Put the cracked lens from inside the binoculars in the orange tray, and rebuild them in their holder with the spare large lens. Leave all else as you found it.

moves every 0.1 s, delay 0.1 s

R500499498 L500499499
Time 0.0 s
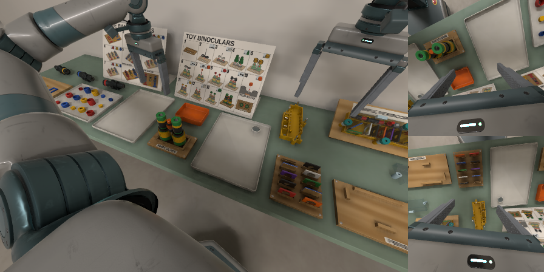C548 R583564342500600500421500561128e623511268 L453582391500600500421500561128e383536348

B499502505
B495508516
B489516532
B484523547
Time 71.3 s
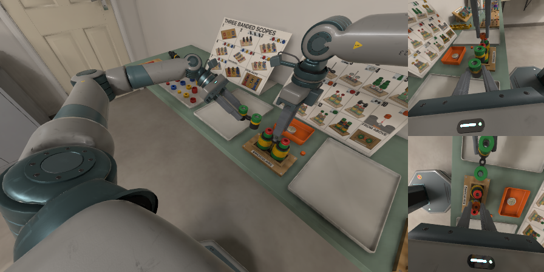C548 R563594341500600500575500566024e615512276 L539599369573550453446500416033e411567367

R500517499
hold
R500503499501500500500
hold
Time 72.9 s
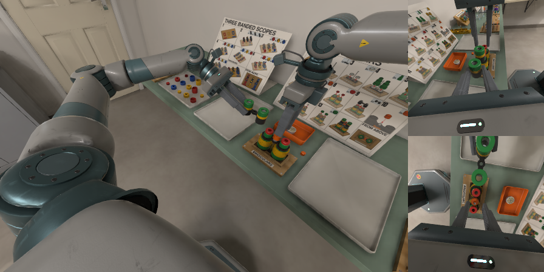C548 R566589341500600500575499566038e616509274 L543588365573550454447500415033e413564368

R561509495 L544486448e530496512
R563527495 L539499454e528500510
R555541496 L528504466e521502507
R543554496 L516505479e512504504
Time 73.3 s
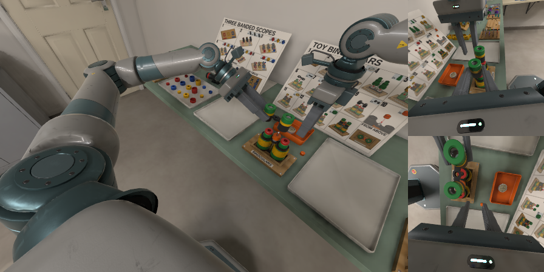C548 R586594340500600500575500566038e626514266 L556585349573551455447500415033e423563372

R529558497 L507502489500500499500e507502502
R517555497 L502500496
R508541498
R503524498
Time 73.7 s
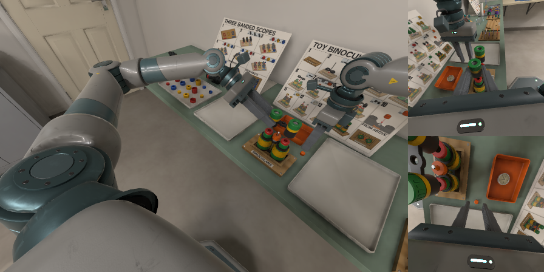C548 R593611340500600500575500566038e630524265 L558586347574550455447500415033e424563373

hold
hold
hold
hold
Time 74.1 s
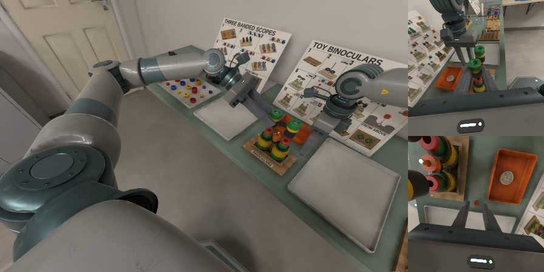C548 R593614340500600500575500566038e631525266 L558586347574550455447500415033e424563373

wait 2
R500507499 L500508498
R500514499 L499517498
R501519499 L499523498
R501517499 L499524499
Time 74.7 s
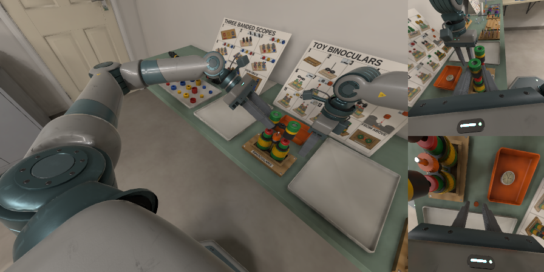C548 R593617340500600500575500566038e631527266 L558589347574550455447500415033e424564373

L500523498
R500505498 L500521498
L500516498
hold
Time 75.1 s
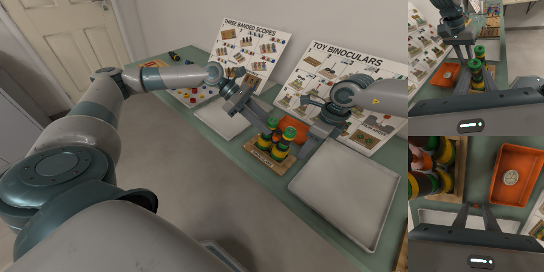C548 R593620340500600500575500566038e631529267 L558597346574550454447500415033e424568372

hold
hold
hold
R500499499500500500462 L500499499500499500537
hold
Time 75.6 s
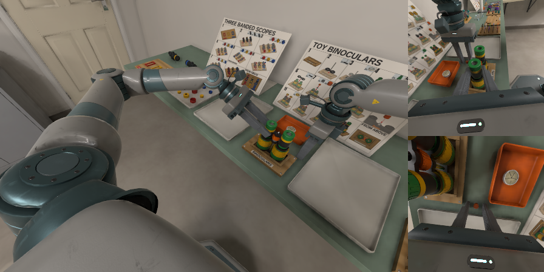C548 R593620340500600500575500566038e631529267 L558598347574550455447500415036e423568372

hold
L500499499
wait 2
R500491499 L496497501
R500475499 L490492505
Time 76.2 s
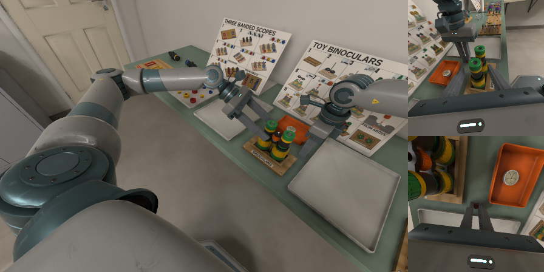C548 R593620340500600500575500566015e631529267 L558598347574550455448500415070e423568371

R500456499e497476495 L480485511
R500440498e496467492 L469478517
R496431499e492463494 L460471523
R488427499e488462496 L453467528
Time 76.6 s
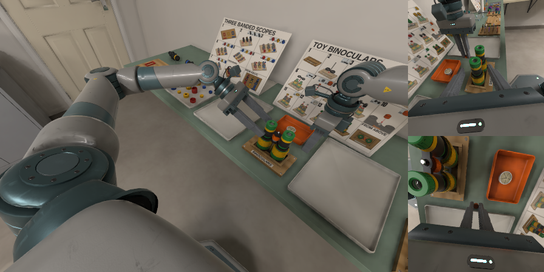C548 R593607340500600501575499566015e630520264 L551593351574550455448500414070e416565369

R475433500 L453467528
R458443501 L457470524
R444457501 L468477517
R434470502 L481486510
